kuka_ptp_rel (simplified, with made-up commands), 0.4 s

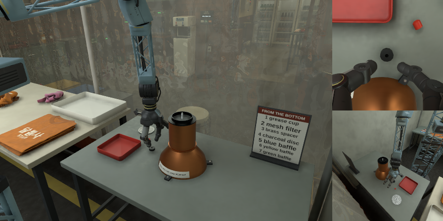R joints 49 73 15 97 -55 18 32, 563 -374 64, 1 0 -100, 93 -38 1, 38, tips 0 -32 176, 30 122 159, 0 29 178, -30 124 157. Torso joints 788. Camera -402 -689 693, 88 22 -42, 22 -97 -3

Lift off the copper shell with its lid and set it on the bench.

PTP_REL {A1 5.58, A2 -8.79, A3 4.31, A4 5.11, A5 4.33, A6 5.11, A7 -0.31}
GRIP(64.7)
SET_thumb({thumb_x 0.0, thumb_y -13.6, thumb_z 0.3})
SET_index({index_x 0.0, index_y -0.1, index_z 0.0})
SET_middle({middle_x 0.0, middle_y 13.0, middle_z 0.0})
SET_torso({t1 -0.8})
